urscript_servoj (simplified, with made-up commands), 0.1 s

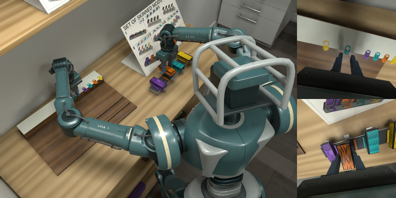R joints 106 -1 -115 57 -57 81 20, 527 18 899, -11 3 -99, 50 -86 -8, 37. L joints 94 61 -96 64 -87 89 32, 517 497 879, 0 0 -100, 49 -87 0, 24. Torso joints 307. Base. Camera -337 350 1876, 58 -15 -80, -29 -96 -3
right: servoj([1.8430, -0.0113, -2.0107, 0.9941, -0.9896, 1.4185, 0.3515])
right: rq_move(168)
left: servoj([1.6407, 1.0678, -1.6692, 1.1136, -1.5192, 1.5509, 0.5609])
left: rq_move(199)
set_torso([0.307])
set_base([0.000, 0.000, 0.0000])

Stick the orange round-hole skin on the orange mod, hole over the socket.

right: servoj([1.8551, 0.0081, -2.0435, 1.0824, -1.0712, 1.3235, 0.3519])
right: rq_move(255)
set_base([0.000, 0.000, 0.0001])
